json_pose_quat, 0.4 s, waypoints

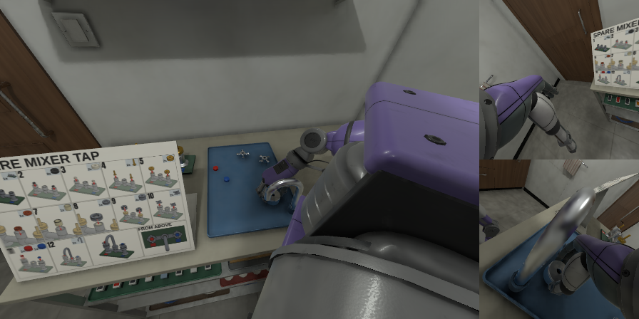R 187 -402 28, 0 0 -100, 71 70 0, 41, tips 15 17 124, 24 74 125, 6 73 125, -10 40 61. L 401 291 319, 0 0 -100, -100 0 0, 96, tips 15 12 123, 21 -106 124, 4 -106 125, -13 -107 122. Base. Head -60 43. Camera 123 -72 484, 37 -64 -68, -86 -51 0
{"right": {"position": [0.187, -0.402, 0.028], "rotation": [0.001, -0.387, -0.922, 0.000], "gripper": 0.041, "thumb": [0.015, 0.017, 0.124], "index": [0.024, 0.074, 0.125], "middle": [0.006, 0.073, 0.125], "ring": [-0.010, 0.040, 0.061]}, "left": {"position": [0.401, 0.291, 0.319], "rotation": [0.000, 0.707, -0.707, 0.002], "gripper": 0.096, "thumb": [0.015, 0.012, 0.123], "index": [0.021, -0.106, 0.124], "middle": [0.004, -0.106, 0.125], "ring": [-0.013, -0.107, 0.122]}, "base": [0.000, 0.000, 0.000], "head": [-1.038, 0.742]}

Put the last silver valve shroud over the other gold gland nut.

{"right": {"position": [0.188, -0.402, 0.035], "gripper": 0.027, "thumb": [0.016, 0.029, 0.123], "index": [0.023, 0.068, 0.124], "middle": [0.006, 0.068, 0.124], "ring": [-0.010, 0.041, 0.058]}, "left": {"position": [0.402, 0.291, 0.319]}, "head": [-1.037, 0.742]}
